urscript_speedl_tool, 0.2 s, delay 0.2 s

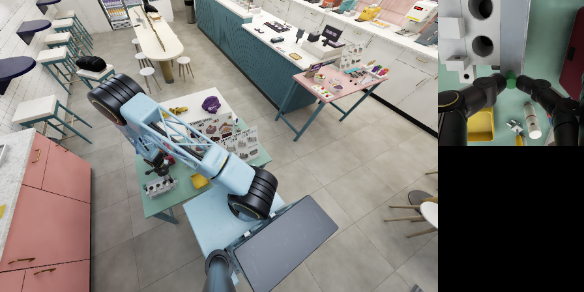R -384 1018 410, -3 100 4, -42 -5 91, 10, tips 0 -18 175, 30 102 174, 0 16 177, -30 106 172. Base. Camera 1165, 0 84 54, 100 0 0

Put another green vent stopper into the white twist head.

speedl(in_tool([-0.003, -0.001, 0.021, 0.00, 0.00, 0.00]), a=5)
rq_move(255)
set_thumb([0.000, 0.000, 0.000])
set_index([0.000, 0.000, 0.000])
set_middle([0.000, 0.000, 0.000])
set_ring([0.000, 0.000, 0.000])
set_base([0.000, 0.000, 0.00])
